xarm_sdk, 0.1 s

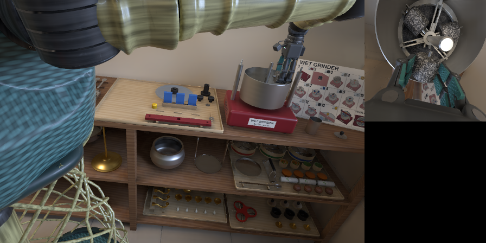R 956 -336 249, 9 0 -100, 83 55 8, 55. Base. Camera -118 -574 581, 69 49 -54, 63 -77 10
arm.set_servo_cartesian([956.4, -335.6, 249.0, 175.4, 2.9, 123.4])
arm.set_gripper_position(416)
base.move(0.0, 0.0, 0.0)

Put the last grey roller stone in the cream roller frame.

arm.set_servo_cartesian([955.4, -334.5, 232.4, 175.3, 2.9, 123.4])
arm.set_gripper_position(341)
